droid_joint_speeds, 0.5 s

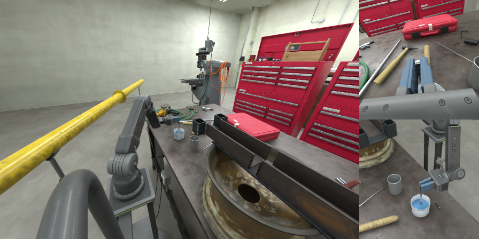R joints -60 52 95 -108 76 -30, 420 420 184, 99 -14 -4, -14 -99 0, 9. Camera 58 -416 618, 37 82 -43, 91 -41 0

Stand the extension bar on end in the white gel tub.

[0.00, 0.18, -0.06, -0.03, 0.04, 0.12, 1.00]
